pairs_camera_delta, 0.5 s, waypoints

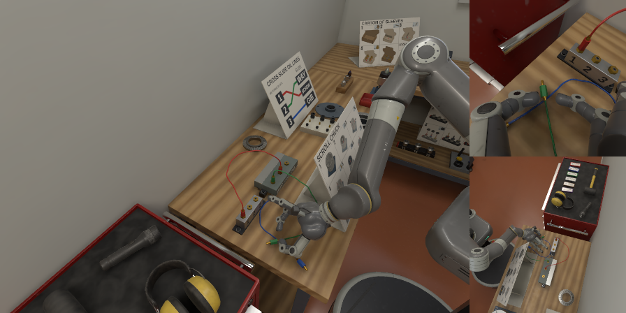R 141 255 840, -67 51 54, -2 -74 68, 27, tips 0 -26 158, 30 124 157, 0 24 160, -30 124 157. Camera 783, -4 -75 -66

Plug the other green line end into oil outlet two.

position x=-15 y=+21 z=+14 rotation rx=+0.3 ry=-0.1 rz=-0.7 grip=-1 thumb thumb_x=+0 thumb_y=+0 thumb_z=+0 index index_x=+0 index_y=+0 index_z=+0 middle middle_x=+0 middle_y=+1 middle_z=+0 ring ring_x=+0 ring_y=+0 ring_z=+1
